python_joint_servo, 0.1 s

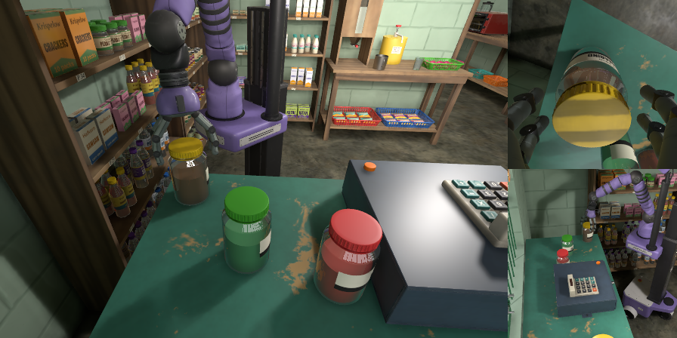R joints -45 20 -5 102 10 48 -126, 423 349 132, 6 18 -98, -94 34 0, 108, tips 19 -62 147, 18 62 147, -18 62 147, -18 -62 147. Torso joints 502. Camera 667 853 453, -55 -61 -56, -75 66 1
arm.servo_j([-0.782, 0.357, -0.081, 1.786, 0.170, 0.843, -2.192])
arm.gripper.move(0.108)
arm.move_thumb(0.019, -0.062, 0.147)
arm.move_index(0.018, 0.062, 0.147)
arm.move_middle(-0.018, 0.062, 0.147)
arm.move_ring(-0.018, -0.062, 0.147)
torso.move(0.502)

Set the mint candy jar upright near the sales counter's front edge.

arm.servo_j([-0.794, 0.342, -0.076, 1.708, 0.150, 0.934, -2.154])
arm.move_thumb(0.019, -0.062, 0.146)
